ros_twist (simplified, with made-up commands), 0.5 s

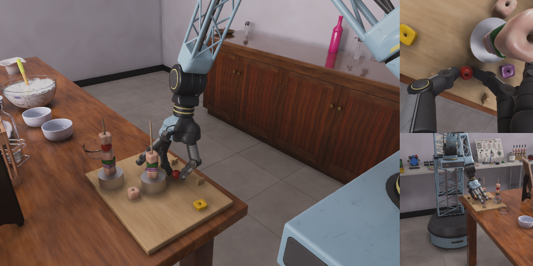R 643 112 49, -8 20 -98, 90 43 2, 23, tips 0 -25 176, 30 114 166, 0 22 178, -30 114 166. Camera 0 510 594, 70 -53 -48, -59 -81 2

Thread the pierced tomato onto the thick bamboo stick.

twist: {linear: {x: 0.030, y: -0.002, z: 0.199}, angular: {x: 0.10, y: -0.11, z: 0.79}}
gripper: {position: 0.008}
thumb: {thumb_x: 0.000, thumb_y: 0.000, thumb_z: 0.000}
index: {index_x: 0.000, index_y: -0.005, index_z: 0.003}
middle: {middle_x: 0.000, middle_y: 0.000, middle_z: 0.000}
ring: {ring_x: 0.000, ring_y: -0.024, ring_z: 0.013}
